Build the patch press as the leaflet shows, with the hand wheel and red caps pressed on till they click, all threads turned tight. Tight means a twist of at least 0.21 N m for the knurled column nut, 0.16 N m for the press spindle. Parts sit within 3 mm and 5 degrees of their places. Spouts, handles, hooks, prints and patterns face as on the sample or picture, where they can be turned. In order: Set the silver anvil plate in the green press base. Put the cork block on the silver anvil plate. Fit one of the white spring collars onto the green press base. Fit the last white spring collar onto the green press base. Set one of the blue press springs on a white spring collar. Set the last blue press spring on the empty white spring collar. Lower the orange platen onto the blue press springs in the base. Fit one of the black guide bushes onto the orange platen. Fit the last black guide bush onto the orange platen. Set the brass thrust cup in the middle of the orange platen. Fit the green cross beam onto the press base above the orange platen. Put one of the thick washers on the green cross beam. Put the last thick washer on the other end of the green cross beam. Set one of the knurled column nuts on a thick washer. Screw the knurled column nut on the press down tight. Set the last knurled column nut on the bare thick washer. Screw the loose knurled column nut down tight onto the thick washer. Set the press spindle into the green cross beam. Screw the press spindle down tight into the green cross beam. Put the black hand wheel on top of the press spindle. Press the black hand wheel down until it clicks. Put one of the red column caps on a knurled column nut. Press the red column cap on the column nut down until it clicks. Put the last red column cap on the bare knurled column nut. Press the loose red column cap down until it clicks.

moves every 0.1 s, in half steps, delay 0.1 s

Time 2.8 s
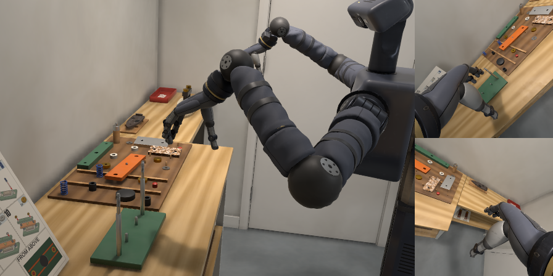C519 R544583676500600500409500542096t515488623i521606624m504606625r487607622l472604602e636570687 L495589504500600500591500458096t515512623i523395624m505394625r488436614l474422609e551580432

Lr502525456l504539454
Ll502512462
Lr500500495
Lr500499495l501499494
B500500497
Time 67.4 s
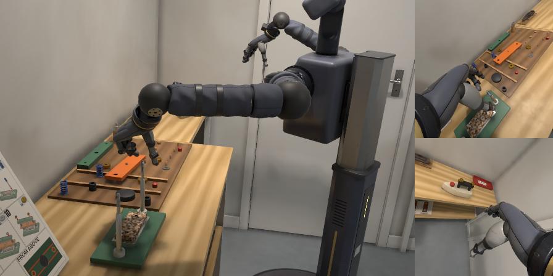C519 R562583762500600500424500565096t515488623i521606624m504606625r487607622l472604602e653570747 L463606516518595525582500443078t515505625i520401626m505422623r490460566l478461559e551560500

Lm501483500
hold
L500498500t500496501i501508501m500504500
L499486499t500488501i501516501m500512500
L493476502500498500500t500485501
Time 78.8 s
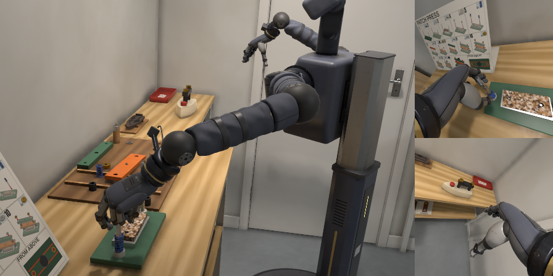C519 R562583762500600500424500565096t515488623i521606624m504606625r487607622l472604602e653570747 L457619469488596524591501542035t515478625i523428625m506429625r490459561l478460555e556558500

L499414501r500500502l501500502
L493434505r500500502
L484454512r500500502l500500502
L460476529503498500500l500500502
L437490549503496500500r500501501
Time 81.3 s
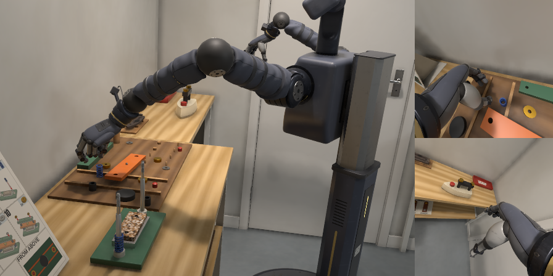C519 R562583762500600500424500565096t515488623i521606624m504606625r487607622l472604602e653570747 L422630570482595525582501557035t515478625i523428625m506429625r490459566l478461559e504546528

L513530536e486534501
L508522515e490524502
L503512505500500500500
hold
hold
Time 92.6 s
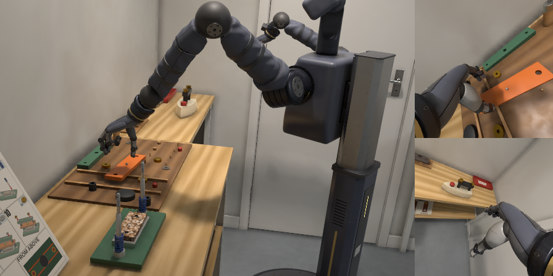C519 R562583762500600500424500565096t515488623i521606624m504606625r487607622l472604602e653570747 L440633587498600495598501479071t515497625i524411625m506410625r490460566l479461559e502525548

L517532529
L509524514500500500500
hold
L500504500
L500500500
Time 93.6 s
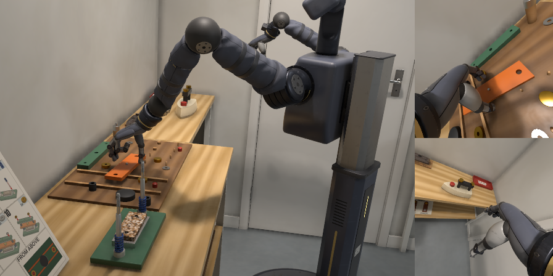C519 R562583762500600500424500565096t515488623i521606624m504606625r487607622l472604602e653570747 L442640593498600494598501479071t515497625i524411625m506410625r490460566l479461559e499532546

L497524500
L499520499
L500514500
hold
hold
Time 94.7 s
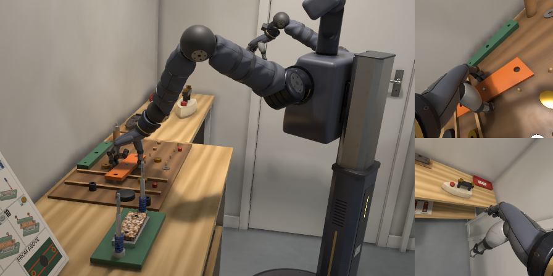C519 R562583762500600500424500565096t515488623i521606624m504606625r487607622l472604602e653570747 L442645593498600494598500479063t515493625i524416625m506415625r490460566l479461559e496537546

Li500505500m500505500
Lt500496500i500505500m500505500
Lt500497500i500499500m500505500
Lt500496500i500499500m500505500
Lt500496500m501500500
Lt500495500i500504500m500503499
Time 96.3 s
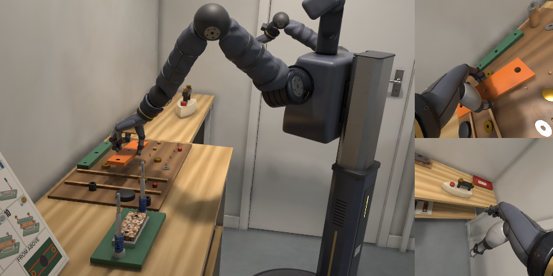C519 R562583762500600500424500565096t515488623i521606624m504606625r487607622l472604602e653570747 L445627587498600494598500480050t516487624i524422625m506422625r490460559l479460553e509519547

L537424429501498499500e591450461
L538434421r500499498l500499498e592456467
L538440419501500499500e588456485
L534442417e586460494
L530444416500498500500r499499499e589488464
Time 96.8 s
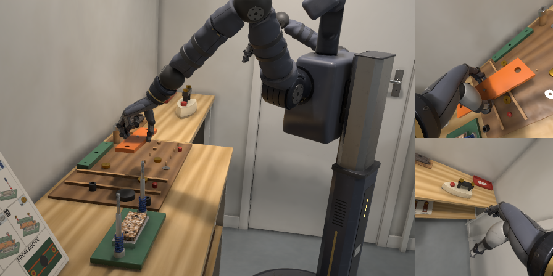C519 R562583762500600500424500565096t515488623i521606624m504606625r487607622l472604602e653570747 L455609566499600495598500480050t516487624i524422625m506422625r490458556l478459551e533507539

L526450411
L528456406501500499500
L524458401503500497500e592582397
L520460403e583600405
L516464404501500499500e568608418
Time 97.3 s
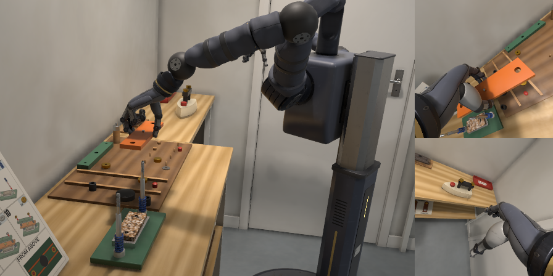C519 R562583762500600500424500565096t515488623i521606624m504606625r487607622l472604602e653570747 L461599543499600497598500482050t516487624i524422625m506422625r490458556l478459551e554518520

L512466400500498500500e551604438
L506472395500498500500e530580460
L501478394501498499500
L497486393
L494494395
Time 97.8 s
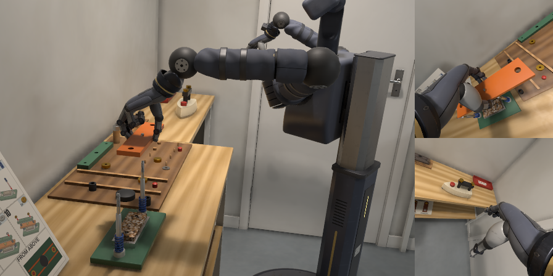C519 R562583762500600500424500565096t515488623i521606624m504606625r487607622l472604602e653570747 L463592513500600499599500483050t516487624i524422625m506422625r490458556l478459551e566543504

L491510403500498500500
L488528411
L491542438500500500500
L495548466500500500500
L498538490
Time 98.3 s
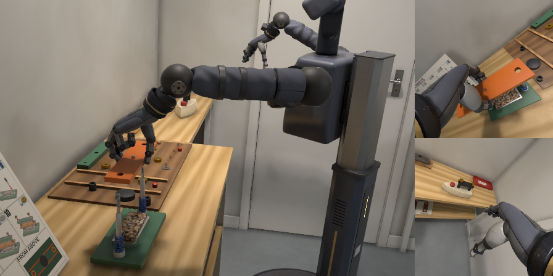C519 R562583762500600500424500565096t515488623i521606624m504606625r487607622l472604602e653570747 L460601493500600501599500484050t516487624i524422625m506422625r490458556l478459551e562553501

L501522499
L500508503
hold
hold
hold
hold
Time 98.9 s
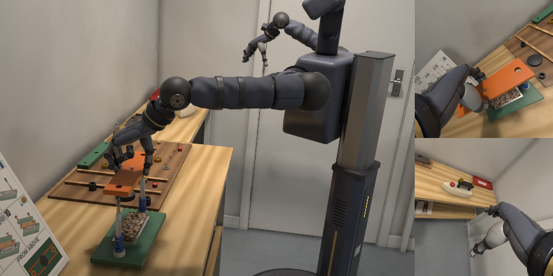C519 R562583762500600500424500565096t515488623i521606624m504606625r487607622l472604602e653570747 L460605493500600500599500484050t516487624i524422625m506422625r490458556l478459551e562554501

hold
L504494501
hold
L501494501
hold
hold
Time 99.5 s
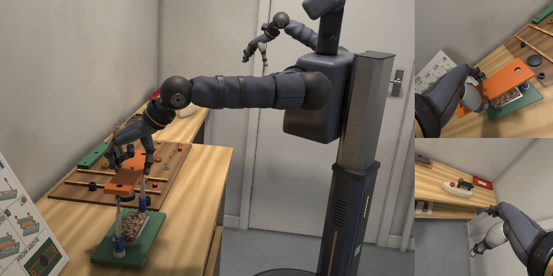C519 R562583762500600500424500565096t515488623i521606624m504606625r487607622l472604602e653570747 L461604493500600500599500484050t516487624i524422625m506422625r490458556l478459551e562554501

L500502500499500501500
L497510500
L499512501
L499514501
L501522501
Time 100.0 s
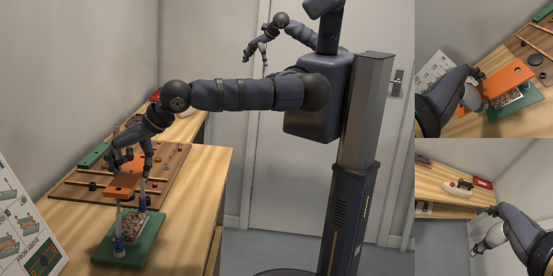C519 R562583762500600500424500565096t515488623i521606624m504606625r487607622l472604602e653570747 L460607493500600500599500484050t516487624i524422625m506422625r490458556l478459551e562555500

L501530501
L501536501
L500540500
L500534500
L501524501e500502500
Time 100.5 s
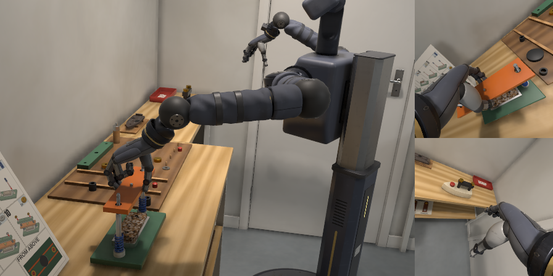C519 R562583762500600500424500565096t515488623i521606624m504606625r487607622l472604602e653570747 L460617493500600500599500484050t516487624i524422625m506422625r490458556l478459551e561559500

L501522501e500502500
L501526501e499508499
L500538500e494516497
L500546500e499516499
L500540500e496512499
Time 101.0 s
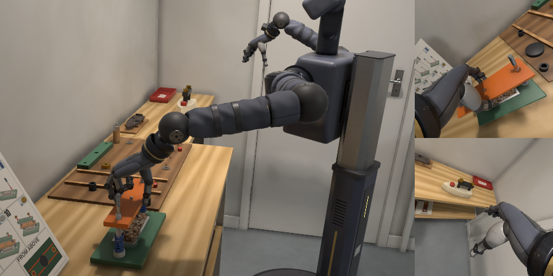C519 R562583762500600500424500565096t515488623i521606624m504606625r487607622l472604602e653570747 L460626493500600500599500484050t516487624i524422625m506422625r490458556l478459551e560561499

L501526501
L501514501
L501510501
hold
hold
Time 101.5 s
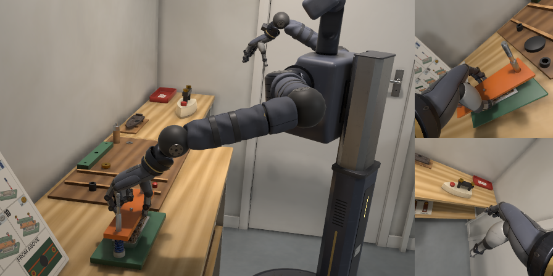C519 R562583762500600500424500565096t515488623i521606624m504606625r487607622l472604602e653570747 L460632493499600500599501484050t516487624i524422625m506422625r490458556l478459551e559564499

hold
Lt501475495i499512498m499513497r500499500
Lt500491499i500504499m500505499
Lt500501500i500499500m500499500r500501500
Lt500502500i500498500m500498500r500501500
Lt500503500i500497500m500497500
L500496500t500503500i500496500m500496500
L500488500t500506500i500492500m500493500r500500503l500500503
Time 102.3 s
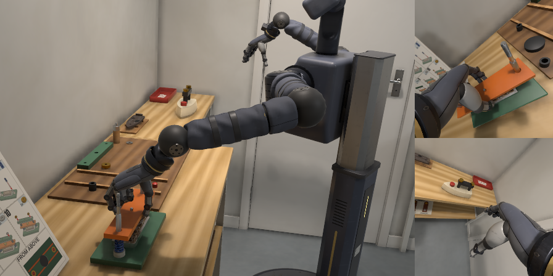C519 R562583762500600500424500565096t515488623i521606624m504606625r487607622l472604602e653570747 L460632493500600500599500484057t515491624i524418625m506418625r490458556l478459551e559563499

L500474500t500504500i500495500r500501503l500501503
L501448499t500502500m500497500r500501507l501502506
L501422501t500499500l500501503
L501408501
L501408501r500500502l500500502
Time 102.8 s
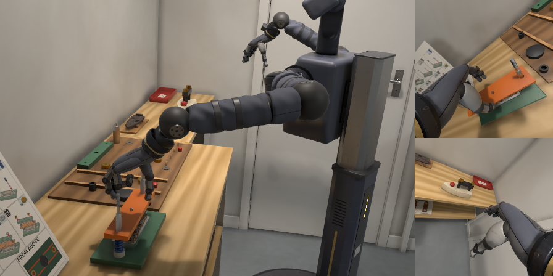C519 R562583762500600500424500565096t515488623i521606624m504606625r487607622l472604602e653570747 L460616493499600499599501484065t515494624i524413625m506413625r490459563l478460556e561558500

L496424504r500500502
L489446515503498500500r500500502
L475474537506494500500r500500502l501500501
L461496562508492500500l501500501
L451516582510492498500
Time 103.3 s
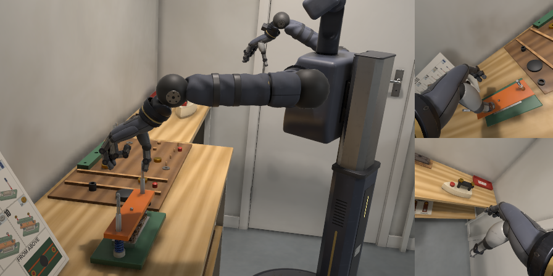C519 R562583762500600500424500565096t515488623i521606624m504606625r487607622l472604602e653570747 L455604501500600503599501488065t515494624i524413625m506413625r490460566l479460558e558552501

L447530589510490498500l500500501e445482510
L444540589511488499500e440482513
L445544588511490499500
L448546588510490501500
L448550585510490501500
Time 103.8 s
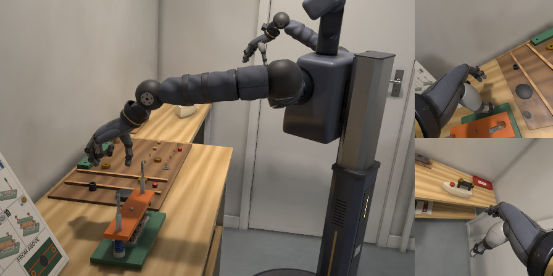C519 R562583762500600500424500565096t515488623i521606624m504606625r487607622l472604602e653570747 L441614525500599513600500497065t515494624i524413625m506413625r490460566l478460559e542549505

L449554583510490501500
L451556582510490501500
L453560579510490501500
L457562572510490501500
L465558557507492501500
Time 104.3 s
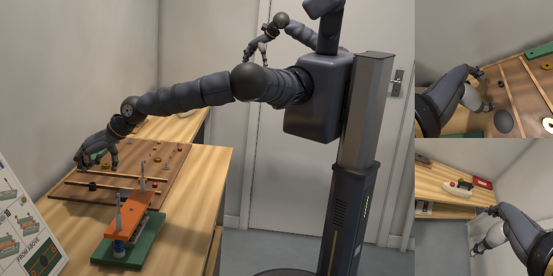C519 R562583762500600500424500565096t515488623i521606624m504606625r487607622l472604602e653570747 L428630547499598522600500506065t515494624i524413625m506413625r490460566l478460559e523555510

L474550541504494501500
L487538523
L493524510501498501500
L499512501
hold
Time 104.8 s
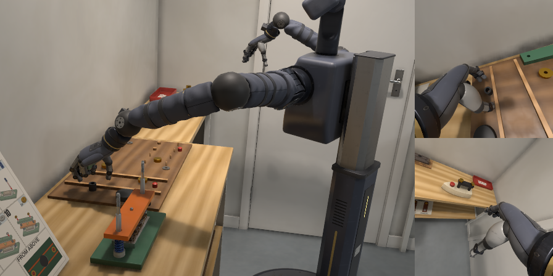C519 R562583762500600500424500565096t515488623i521606624m504606625r487607622l472604602e653570747 L424639553498597524600500509065t515494624i524413625m506413625r490460566l478460559e517560513

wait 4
L499500499
hold
hold
hold
L497504500t500492500i500509500m500508500
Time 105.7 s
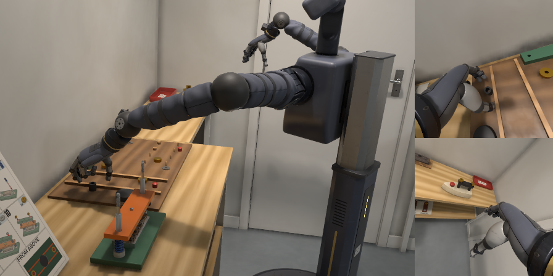C519 R562583762500600500424500565096t515488623i521606624m504606625r487607622l472604602e653570747 L424639553498597524600500509065t515494624i524413625m506413625r490460566l478460559e516560513

L497508500t500488500i500513500m500512500
L497510500500502500500t500488500i500513500m500512500
L496510499t500489500i499506500m500510500
L496512499t499497500i499504500m500505500
L497514500t499498500i500503500m500504500
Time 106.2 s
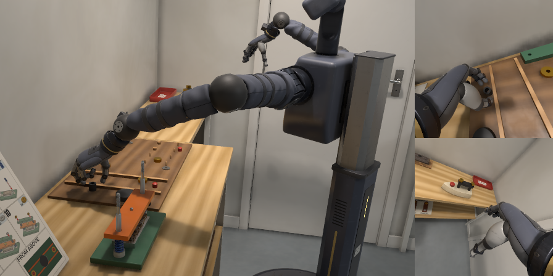C519 R562583762500600500424500565096t515488623i521606624m504606625r487607622l472604602e653570747 L423642553498597524600500508036t515479625i524427625m506429625r490460566l478460559e515562514

L499514501t500501500i500499500m500501500
L499512501t501492499i500503500m500505499r500500499l501500499
L500510500t500497500i500501500m500501500r500501500l501500500
L500508500t501490498i500505499m500505498r500500499l500500499
L500506500t499501500i500501500m500498500r500500501l500500501
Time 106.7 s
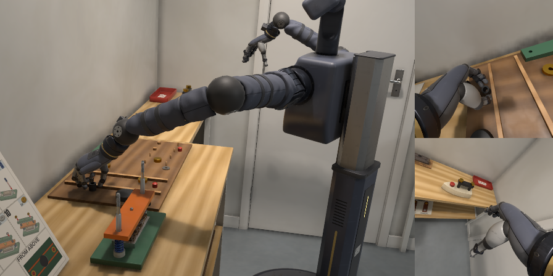C519 R562583762500600500424500565096t515488623i521606624m504606625r487607622l472604602e653570747 L422645553498597524600500508028t515474624i524431625m506432625r490460566l479461559e514563515

L501504499r500499500
L501504499i500498501r500500501
hold
L500500500
Lr500500499
Lt500496500i500505500m500503500
Lt500495500i500506500m500504500
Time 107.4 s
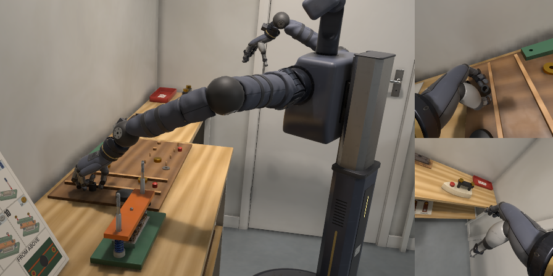C519 R562583762500600500424500565096t515488623i521606624m504606625r487607622l472604602e653570747 L423646553498597524600500508031t515476624i524430626m506430625r490460566l479461560e514563515

Lm500504500
Lt500496500i500506499m500504500
Lt500497500i500506499m500504500
Lt500497500i500505500m500504500
Lt500501500i500499500m500504500
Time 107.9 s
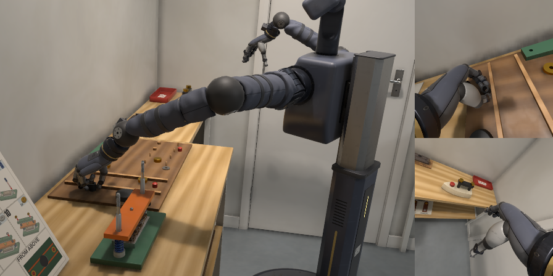C519 R562583762500600500424500565096t515488623i521606624m504606625r487607622l472604602e653570747 L423646553498597524600500508017t515470624i524439625m506437625r490460566l479461560e514563515

Lm500504500
Lt500498500i500502500m500500499
Lt501492498i499505499m500501499r500500498l500500498
Lt501493499i499504500m500500499r500500497
Lt500495499l500500497
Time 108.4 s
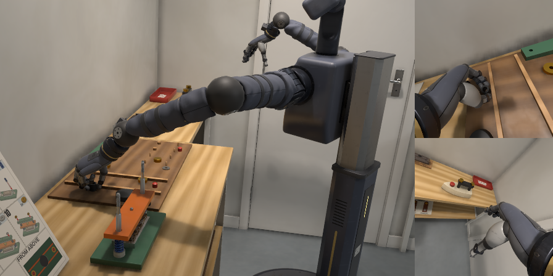C519 R562583762500600500424500565096t515488623i521606624m504606625r487607622l472604602e653570747 L423646553498597524600500508015t515469624i524440625m506438625r490460565l479460559e514563515

L500498500t500495499i500503499m500502500r500500497
L500488500r500500497l501499498
L501474496t501494498m500503499l501499498
L509454478501498499500i499504499m500503499r500499498l501499498
L519440458501494499500r500499498l500500498
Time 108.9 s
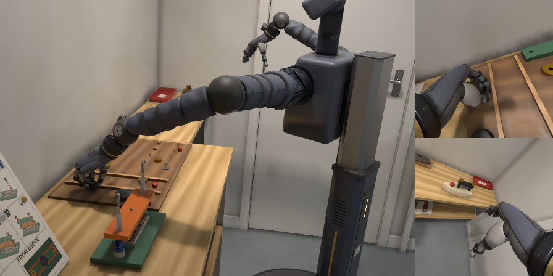C519 R562583762500600500424500565096t515488623i521606624m504606625r487607622l472604602e653570747 L423642552498597524600500509015t515469624i524440625m506438625r490460561l479460555e516560513

L529434435500492500500t501493499l500500498
L534436420500490500500r500499498e562458475
L538440413500490500500m500503499e565468475
L538444410500490500500l500499499
L538448407500490500500
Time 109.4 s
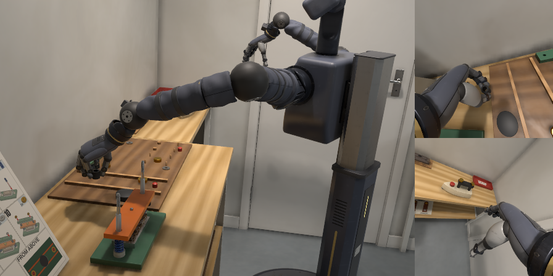C519 R562583762500600500424500565096t515488623i521606624m504606625r487607622l472604602e653570747 L431626533496597524599500517015t515469624i524440626m506438625r490458558l479459553e532550507

L538448407500488500500r499499499
L539452406500488500500i499505499l500500499
L539454406500490500500t501492498m500504499
L540456404500490500500r500500499
L540456404500488500500
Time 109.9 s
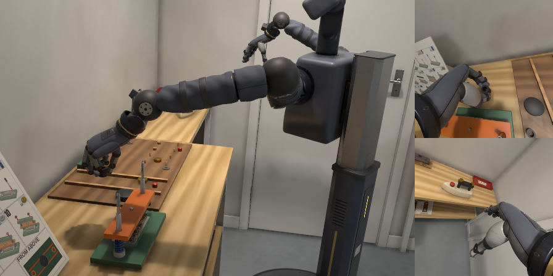C519 R562583762500600500424500565096t515488623i521606624m504606625r487607622l472604602e653570747 L441612507493597523596501527014t515469625i524440626m507439625r490457557l478459552e548549503

L542460403499488499500m499504498
L542462403499488499500r500499499
L540468404500488500500
L539474406500490500500l500499499
L533486419500490500500
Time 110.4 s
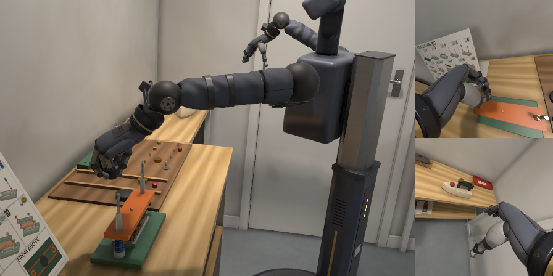C519 R562583762500600500424500565096t515488623i521606624m504606625r487607622l472604602e653570747 L452602481490597523593501537014t515469625i524440626m506439625r490457556l478459551e556552501

L525496436500492500500
L516508461
L507514480499498499500
hold
hold
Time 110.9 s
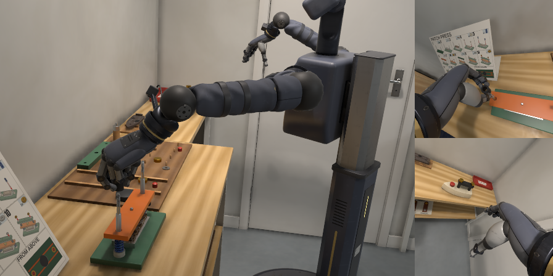C519 R562583762500600500424500565096t515488623i521606624m504606625r487607622l472604602e653570747 L457603469490597522591500542014t515469625i524440626m506439625r490457556l478458551e557555501

L500500500
hold
hold
L500506503t500491497m500502499
L500512503501500501500
L500514500
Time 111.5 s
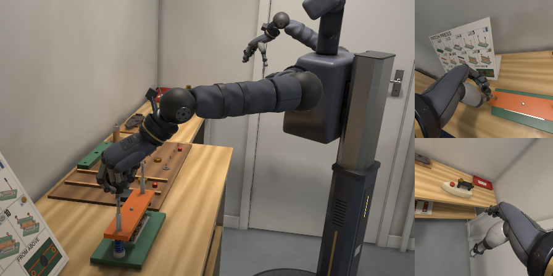C519 R562583762500600500424500565096t515488623i521606624m504606625r487607622l472604602e653570747 L457604469490597522591500542014t515468624i524440626m506439625r490457556l478458551e557555501

L500516500
L500524500
L500530500
L500538500e499510499
L499540501t501493499i499506498m500504499e500508500
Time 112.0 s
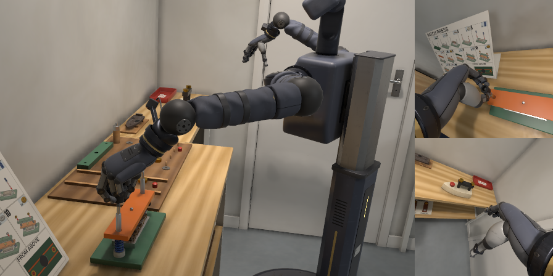C519 R562583762500600500424500565096t515488623i521606624m504606625r487607622l472604602e653570747 L457612469489597522591501542014t514468624i524440626m506438625r490457556l478458551e557558500

L500536500
L500528500
L500522500
L501524501t502491497i499505498
L501532501
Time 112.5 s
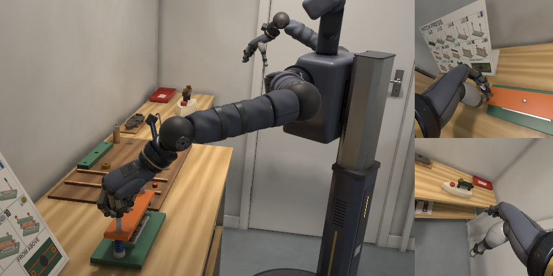C519 R562583762500600500424500565096t515488623i521606624m504606625r487607622l472604602e653570747 L457620469489597522591501542014t514469625i524441626m506439625r490457556l478458551e556561500

L500538500
L499534499
L500524500
L501516501
L501510501
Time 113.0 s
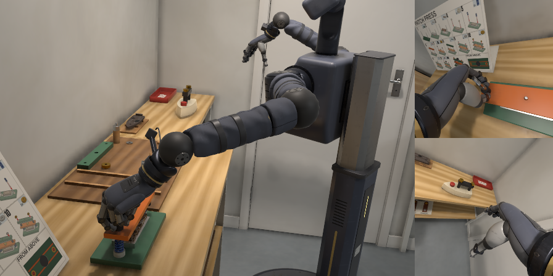C519 R562583762500600500424500565096t515488623i521606624m504606625r487607622l472604602e653570747 L457627469489597522591500542014t514469624i524440625m506439625r490457556l478458551e556565499

L500506500
hold
hold
Lt501494499i499504499m500502499
L500500500t500498500i500501500m500501500
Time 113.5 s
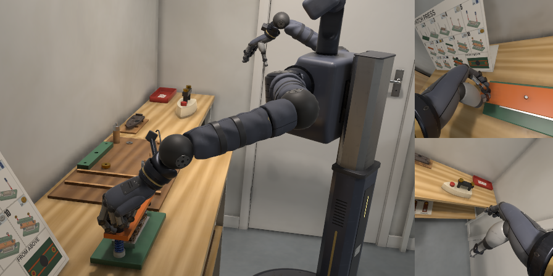C519 R562583762500600500424500565096t515488623i521606624m504606625r487607622l472604602e653570747 L457628469489597522591501542014t514469624i524440625m506439625r490457556l478458551e556565499

L500498500t500501500i500499500m500499500
L500498500t500502500i500498500m500498500
L500488500t500503500i500497500m500496500
L500474500t500504500i500496500m500495500
L501448499t501508500i500489500m500490500r500502503l501502503
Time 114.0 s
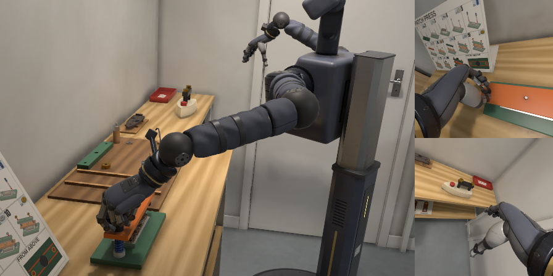C519 R562583762500600500424500565096t515488623i521606624m504606625r487607622l472604602e653570747 L457625469489597522591500542021t514472624i524437626m506435625r490457556l478458551e556564499

L501422499r500501503l501503505
L501402501r500502507l500501503
L503392503500498500500r500500504l500501505e505446510
L511392515500492500500r500500502
L521398530500486500500r500500502l501501504
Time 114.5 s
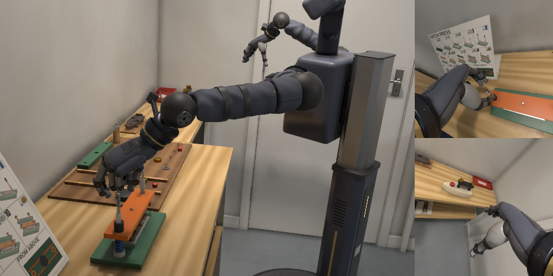C519 R562583762500600500424500565096t515488623i521606624m504606625r487607622l472604602e653570747 L458600470489597522590500544037t515479624i524427626m506427625r490459562l478461557e559551501

L535418551500476500500
L543442566500468500500r500500502
L539466573503468500500r500500502e559456524
L531484571503470500500e553540489
L525494565503468500500r500501501e540576474
